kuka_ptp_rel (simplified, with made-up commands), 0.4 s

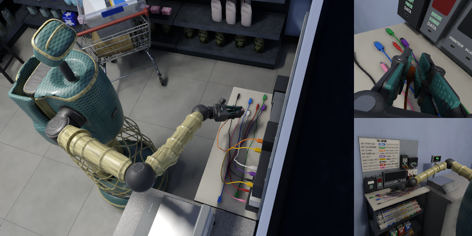R joints 101 18 68 105 26 43 90, 814 219 99, 70 54 -47, 61 -79 1, 15. Torso joints 653. Base. Camera 1036 -681 1503, -31 46 -83, 92 35 -15

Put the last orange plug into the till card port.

PTP_REL {A1 -2.17, A2 0.76, A3 1.15, A4 2.38, A5 -3.94, A6 17.37, A7 8.40}
GRIP(0.0)
